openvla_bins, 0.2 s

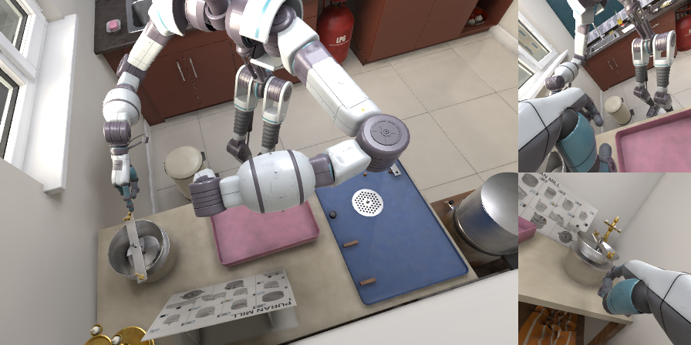R -508 84 1181, 8 71 70, -7 71 -71, 0, tips 45 96 117, 40 136 150, 8 50 80. L -143 79 949, 9 51 85, 50 72 -48, 22, tips 24 -29 133, 25 -88 135, 9 -54 93. Base. Camera 1113, -9 -50 -86

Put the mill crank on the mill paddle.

128 128 128 128 128 128 0 128 128 128 128 128 128 128 128 128 166 121 127 126 121 114 47 128 128 128 128 128 128 128 128 128 128 128 128
